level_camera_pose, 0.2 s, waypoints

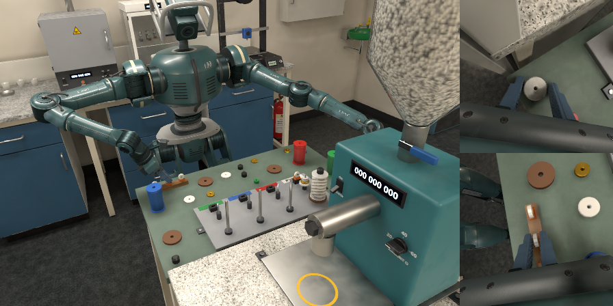R -265 664 995, 45 86 21, 42 0 -91, 13. L 436 692 925, -17 87 -47, -94 0 35, 44. Base. Camera 709, -3 50 87, 100 5 0
R434666499545586521542500409013 L609673481483587453406500535044 B500500500

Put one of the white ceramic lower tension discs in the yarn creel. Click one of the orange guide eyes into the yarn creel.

R434666499545586521542501409000 L609673481483587453406500535004
